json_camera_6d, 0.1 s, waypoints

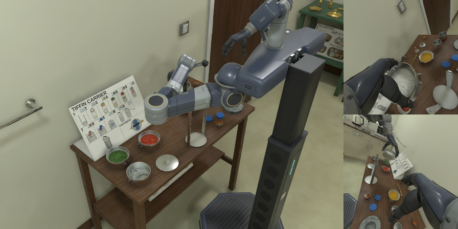R 349 -332 1858, -17 91 39, -93 -2 -37, 96, tips 15 -12 123, 21 106 124, 4 106 125, -13 107 122, -28 104 102. L 43 -135 1673, 1 77 64, 33 60 -73, 96, tips 16 14 122, 21 -111 120, 4 -111 124, -12 -108 122, -28 -103 103. Base. Camera 1255, 0 -79 -62
{"right": {"position": [0.349, -0.332, 1.858], "rotation": [0.326, 0.422, -0.846, -0.929, -0.022, -0.369], "gripper": 0.096, "thumb": [0.015, -0.012, 0.123], "index": [0.021, 0.106, 0.124], "middle": [0.004, 0.106, 0.125], "ring": [-0.013, 0.107, 0.122], "little": [-0.028, 0.104, 0.102]}, "left": {"position": [0.043, -0.135, 1.673], "rotation": [0.945, -0.215, 0.247, 0.328, 0.602, -0.728], "gripper": 0.096, "thumb": [0.016, 0.014, 0.122], "index": [0.021, -0.111, 0.120], "middle": [0.004, -0.111, 0.124], "ring": [-0.012, -0.108, 0.122], "little": [-0.028, -0.103, 0.103]}, "base": [0.000, 0.000, 0.000]}

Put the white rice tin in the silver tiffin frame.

{"right": {"position": [0.349, -0.332, 1.858], "rotation": [0.324, 0.422, -0.847, -0.930, -0.024, -0.368], "gripper": 0.096, "thumb": [0.015, -0.012, 0.123], "index": [0.021, 0.106, 0.124], "middle": [0.004, 0.106, 0.125], "ring": [-0.013, 0.107, 0.122], "little": [-0.028, 0.104, 0.102]}, "left": {"position": [0.064, -0.139, 1.664], "rotation": [0.846, -0.340, 0.410, 0.532, 0.537, -0.654], "gripper": 0.096, "thumb": [0.011, -0.001, 0.124], "index": [0.020, -0.097, 0.125], "middle": [0.005, -0.095, 0.126], "ring": [-0.011, -0.099, 0.124], "little": [-0.028, -0.103, 0.103]}, "base": [0.000, 0.000, 0.000]}
